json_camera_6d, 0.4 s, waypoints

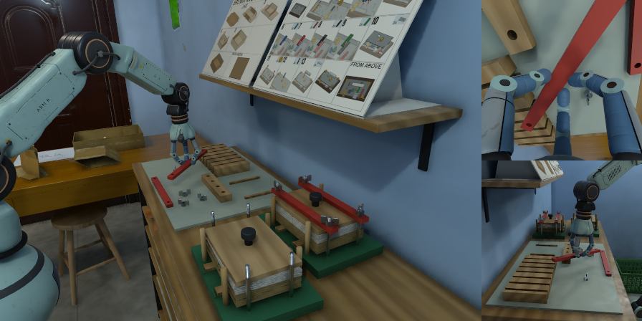R -198 1 1262, 10 92 38, -91 -6 40, 21, tips 0 -24 146, 13 10 144, -12 10 144. Base. Camera 513, -4 -94 -35
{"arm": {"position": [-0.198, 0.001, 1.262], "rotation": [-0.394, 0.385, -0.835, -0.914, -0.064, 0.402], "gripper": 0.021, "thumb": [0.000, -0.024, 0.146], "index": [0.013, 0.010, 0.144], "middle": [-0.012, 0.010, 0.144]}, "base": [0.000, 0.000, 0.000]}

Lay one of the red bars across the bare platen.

{"arm": {"position": [-0.169, 0.004, 1.197], "rotation": [-0.837, 0.269, -0.476, -0.539, -0.255, 0.803], "gripper": 0.007, "thumb": [0.000, -0.016, 0.143], "index": [0.012, 0.006, 0.142], "middle": [-0.009, 0.005, 0.141]}, "base": [0.000, 0.001, 0.001]}
